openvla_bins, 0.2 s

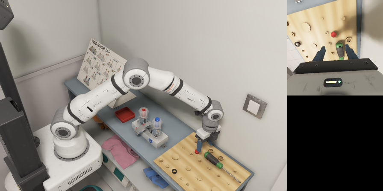R 290 239 1216, -2 79 62, 83 -33 45, 66. Base. Camera 1873, 2 -79 -62

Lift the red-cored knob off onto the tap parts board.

101 103 132 127 148 143 156 128 128 128
